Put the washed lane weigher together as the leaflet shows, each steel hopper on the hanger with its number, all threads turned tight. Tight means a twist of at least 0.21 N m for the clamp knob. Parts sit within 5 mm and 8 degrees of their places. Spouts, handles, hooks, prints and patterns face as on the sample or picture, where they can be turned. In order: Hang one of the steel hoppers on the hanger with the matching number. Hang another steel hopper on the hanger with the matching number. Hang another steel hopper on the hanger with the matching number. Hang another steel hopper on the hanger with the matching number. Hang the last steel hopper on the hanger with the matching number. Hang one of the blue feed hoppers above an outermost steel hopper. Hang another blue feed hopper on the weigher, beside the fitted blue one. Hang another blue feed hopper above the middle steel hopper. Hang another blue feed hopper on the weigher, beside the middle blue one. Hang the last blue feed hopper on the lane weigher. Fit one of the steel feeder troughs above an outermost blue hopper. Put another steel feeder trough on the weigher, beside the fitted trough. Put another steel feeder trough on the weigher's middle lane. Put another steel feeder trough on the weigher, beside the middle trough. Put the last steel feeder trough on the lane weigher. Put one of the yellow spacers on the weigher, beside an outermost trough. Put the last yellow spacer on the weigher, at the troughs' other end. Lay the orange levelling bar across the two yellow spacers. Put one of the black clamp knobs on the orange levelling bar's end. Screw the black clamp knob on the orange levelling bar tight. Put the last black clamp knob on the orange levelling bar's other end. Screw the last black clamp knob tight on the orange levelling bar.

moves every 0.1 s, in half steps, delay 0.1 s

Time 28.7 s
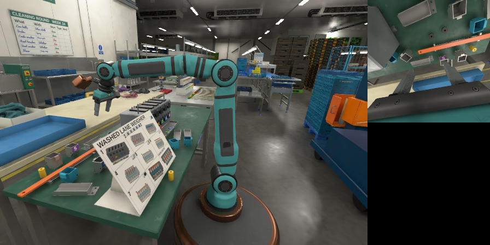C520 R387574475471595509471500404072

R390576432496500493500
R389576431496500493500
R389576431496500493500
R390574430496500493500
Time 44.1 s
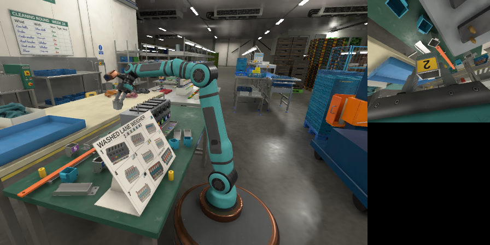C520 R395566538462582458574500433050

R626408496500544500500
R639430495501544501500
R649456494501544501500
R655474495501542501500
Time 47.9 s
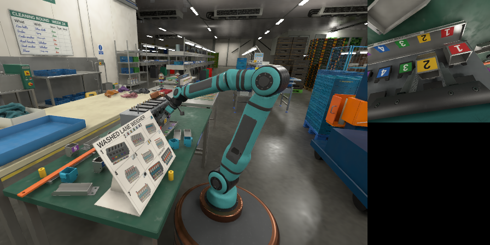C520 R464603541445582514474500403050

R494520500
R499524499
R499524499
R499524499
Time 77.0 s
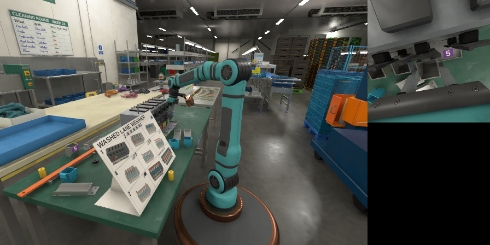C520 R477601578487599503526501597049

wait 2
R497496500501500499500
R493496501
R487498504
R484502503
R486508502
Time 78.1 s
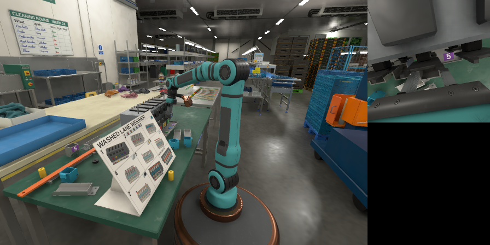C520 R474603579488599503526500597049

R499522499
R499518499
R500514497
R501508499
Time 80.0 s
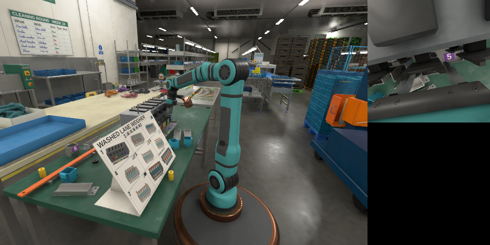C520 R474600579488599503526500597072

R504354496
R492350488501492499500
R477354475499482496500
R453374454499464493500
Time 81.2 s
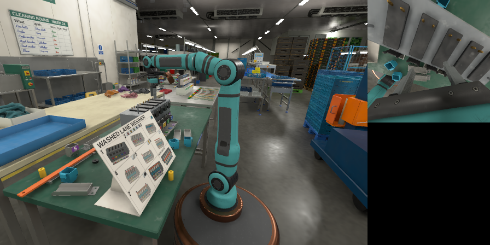C520 R445565552505600503452500587072

R387498403511418485500
R387498403513418488500
R386496404515418489500
R386496404516420491500
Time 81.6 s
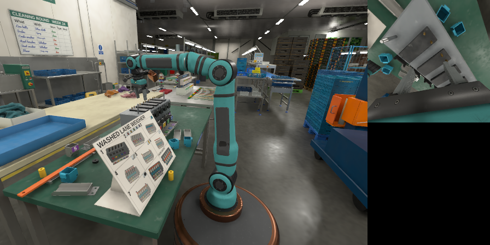C520 R427565538510599513419500559072

R384496405517420492500
R383496404517420495500
R381498405519418497500
R380502404518418499500
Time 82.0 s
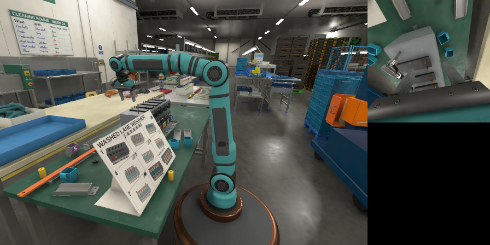C520 R409565523505597526402500520072

R380510404520418501500
R380522404518420502500
R381534405518420505500
R384550408517424506500
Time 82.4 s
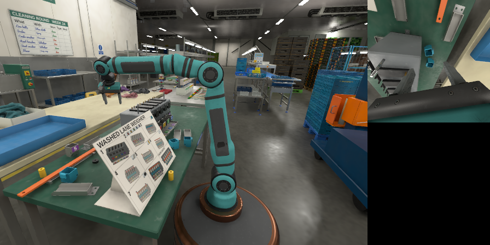C520 R391568509493593535403501477072

R387564411515426508500
R392576414512430511500
R398588417512434511500
R402594419511436512500
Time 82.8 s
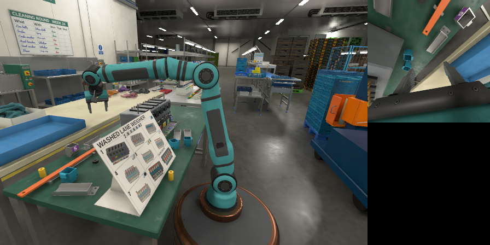C520 R373578495476590536418501442072

R405598422509436513500
R405602422508438515500
R407602422508438515500
R410598422506440516500
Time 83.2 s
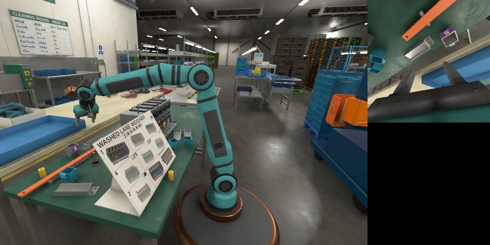C520 R359594483459586530442501419072

R414592426505444514500
R431574441502454511500
R450554457502466509500
R471530475500480506500
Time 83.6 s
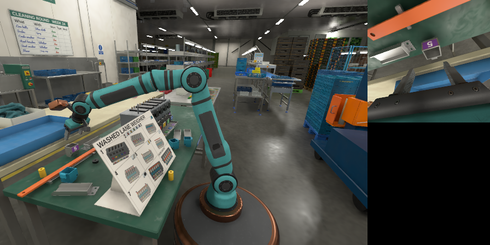C520 R347607473448583520465501406072

hold
hold
hold
hold
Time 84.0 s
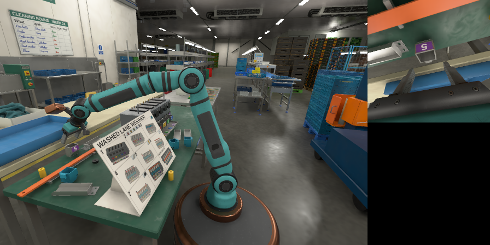C520 R345608472446582517469500405072

R503508497
R503522497
R504546496
R503562497
R503564497
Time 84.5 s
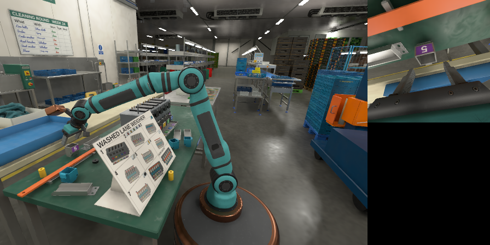C520 R345612471446582517469500405072

R503552497
R503530497
hold
hold
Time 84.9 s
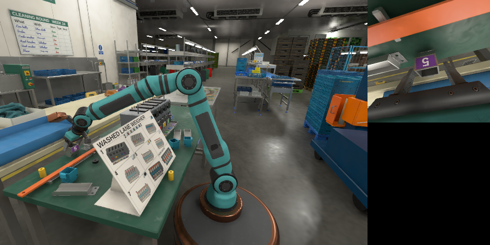C520 R345621471446582517469500405072

R501498499501500501467
hold
hold
R503498500500500500500
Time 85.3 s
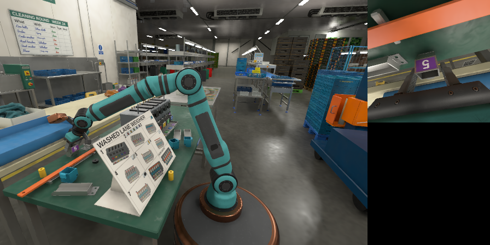C520 R345621471446582518469500405049

hold
hold
hold
R501482499
R504464502
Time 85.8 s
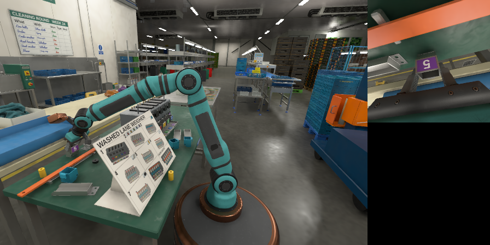C520 R345621471445582518469500405049

R516434512
R535410527
R557394545
R574386557
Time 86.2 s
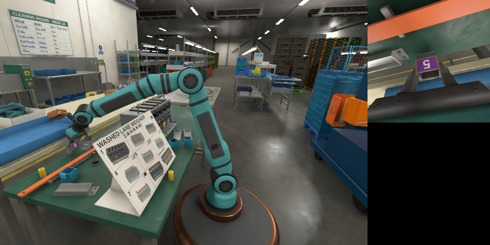C520 R348612474446582518469500405049

R582388566500498500500
R586388571
R587388572
R587386572
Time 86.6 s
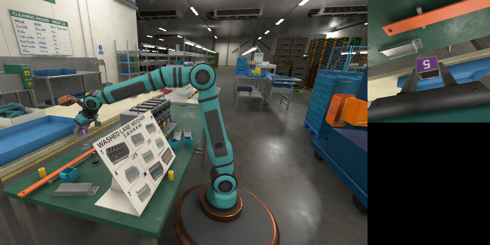C520 R360596484445582517470500405049

R587386572
R589386571
R588390574
R591392574
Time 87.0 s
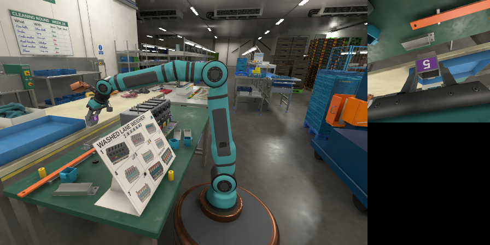C520 R372579495445582517470500405049

R595402578
R602412583
R608428589500498500500
R613442592
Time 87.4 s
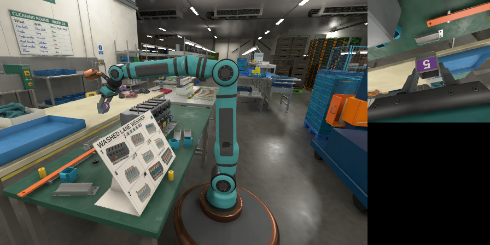C520 R387565507445582517470499405049

R617460596
R618474598
R620484599501500499500
R621492601
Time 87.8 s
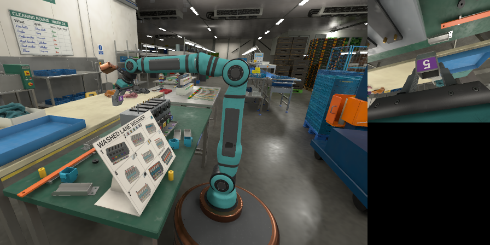C520 R404559522445582516471499404049

R621496601
R621496601
R621498601
R621498601
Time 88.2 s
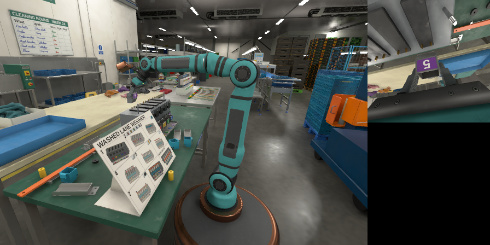C520 R422558538445582516472499404049

R623498599501500499500
R621498601
R621496601
R621496601
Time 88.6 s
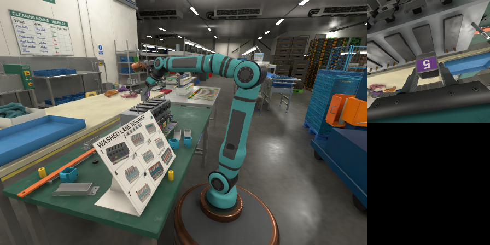C520 R440558553445582516472500404049

R621498601500498500500
R622498602
R622500602
R621500604501500499500
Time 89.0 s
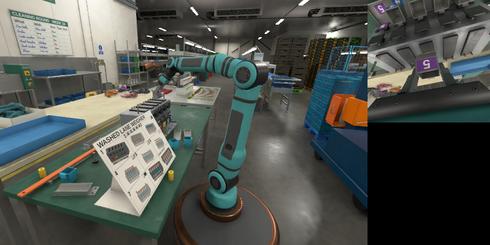C520 R458558569445582515473499404049

R620504602
R618512601
R613532595
R603558587
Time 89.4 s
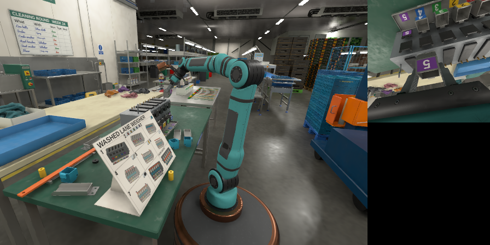C520 R476559584445582515473500404049

R580592568
R556620547
R530640524500498497500
R512648511
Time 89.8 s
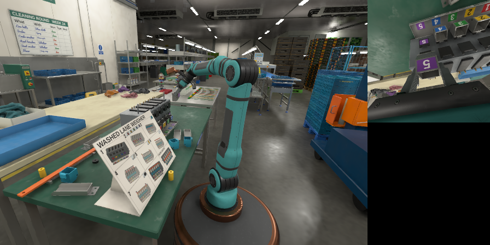C520 R488573595445582515473500404049

R490644507
R471632507500500500500
R461602508
R463572510
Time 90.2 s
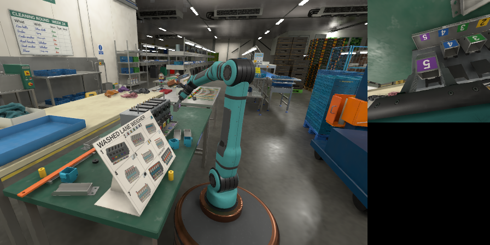C520 R486595597446583515474500404049

R476538506
hold
hold
hold
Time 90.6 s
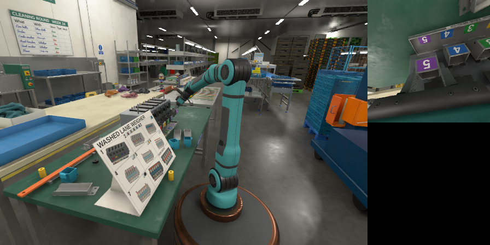C520 R482602598446583515473500404049

hold
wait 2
R494496500
R487496501501500501500
R480500502
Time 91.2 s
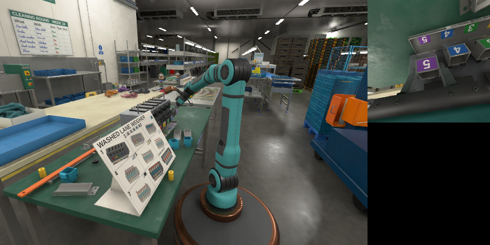C520 R482602598445582515473500404049

R479502503
R483508502
R489514502
R496520501
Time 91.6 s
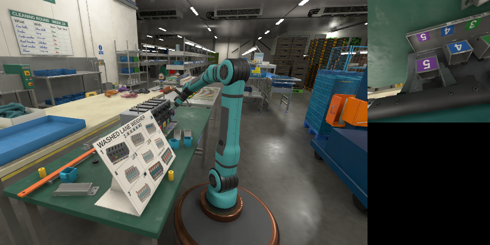C520 R479603598445582515473500404049

R499524499
R499524499
R499522499
R499518499
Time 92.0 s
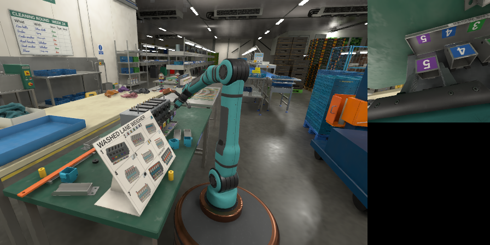C520 R478607599445582515473500404049

R500514500
R501508499
hold
hold
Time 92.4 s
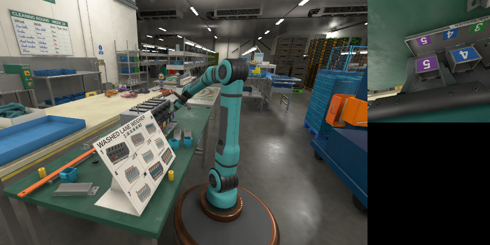C520 R478609599445582515473500404049

hold
hold
hold
R500498497500500500523
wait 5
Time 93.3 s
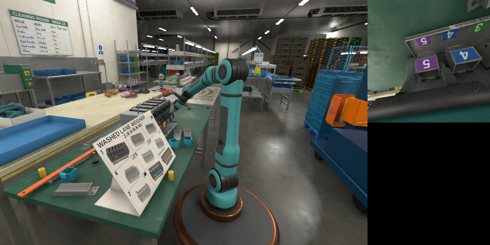C520 R478609599445582515473500404072

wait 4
R509486498
R517470492
R522442483500498500500
R520416471501494499500
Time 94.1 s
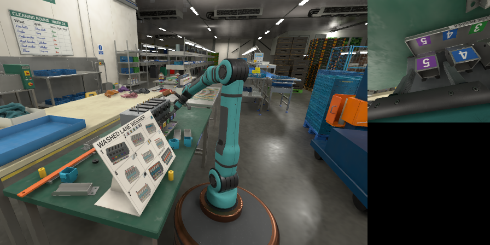C520 R479607598445582515474500404072

R504392456500490497500
R484374444499486496500
R469368433499484496500
R460366429499482496500
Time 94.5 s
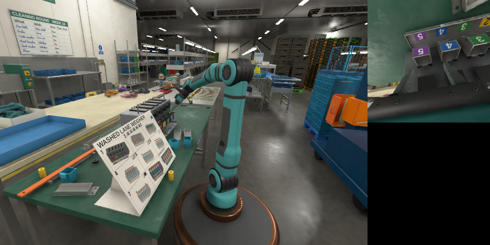C520 R479592592446583512478501402072

R453370421499480496500
R449376414499478496500
R441390402497476494500
R434406392499474493500
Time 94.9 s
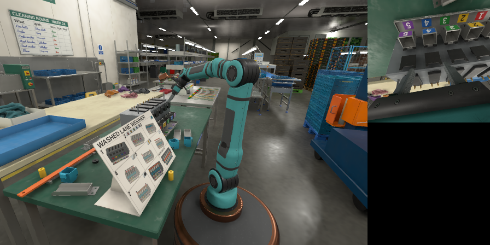C520 R472573580447585507489501401072

R428426382499470493500
R423448373499468493500
R420468367499466493500
R419484363500464492500
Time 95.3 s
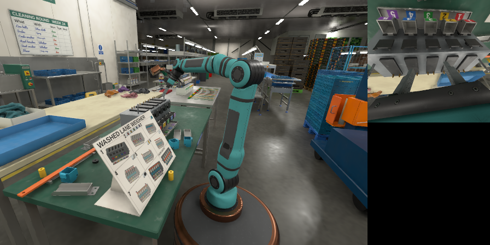C520 R461562563450587499504501400072

R419492363500464492500
R417498362500464492500
R417500364500464492500
R416500363500464492500
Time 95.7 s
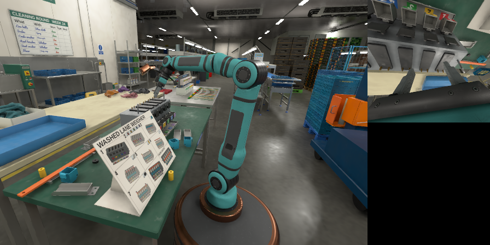C520 R449560542456589491522501402072

R417500364502464493500
R417500362502464493500
R419500363502464493500
R419500363502464493500
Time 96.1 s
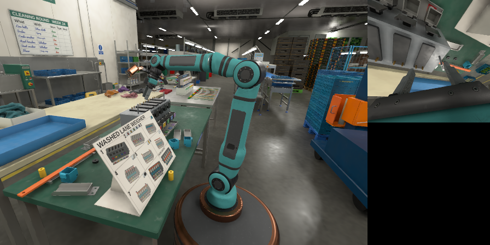C520 R436560522463591485540501408072

R417500364502464493500
R417502364502464493500
R417500364505464493500
R417502364505464493500
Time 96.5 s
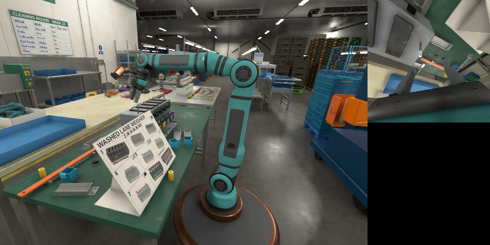C520 R424560502470593480556500417072

R417508364505466493500
R419516366503466494500
R419528369503466494500
R421540372504466496500
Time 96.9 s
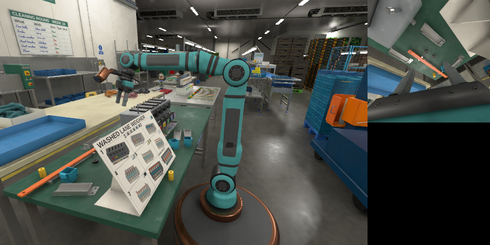C520 R411562482477595478570500429072

R422554376504466496500
R425566379504468496500
R431580385504470496500
R432588389504470496500
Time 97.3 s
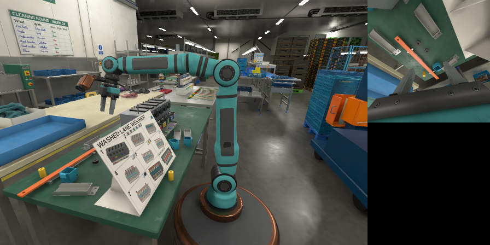C520 R400570463484596478581500442072

R436594394506472497500
R436594396506472497500
R437596395506472497500
R437594395506472497500
